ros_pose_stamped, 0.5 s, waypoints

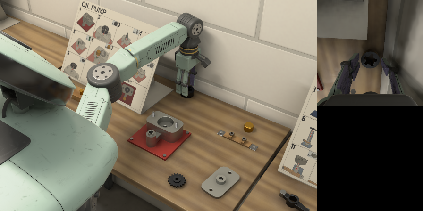R 891 103 39, 2 0 -100, 100 0 2, 58. Base. Camera -170 -541 914, 64 46 -62, 59 -81 0
pose: {position: {x: 0.8912, y: 0.1026, z: 0.0389}, orientation: {x: 0.707, y: 0.707, z: 0.005, w: 0.008}}
gripper: {position: 0.0584}
base: {forward: 0.0000, left: 0.0000, turn_left: 0.000}

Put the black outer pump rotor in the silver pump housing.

pose: {position: {x: 0.8939, y: 0.1020, z: 0.0266}, orientation: {x: 0.709, y: 0.705, z: -0.009, w: -0.011}}
gripper: {position: 0.0415}
base: {forward: 0.0003, left: 0.0000, turn_left: 0.000}
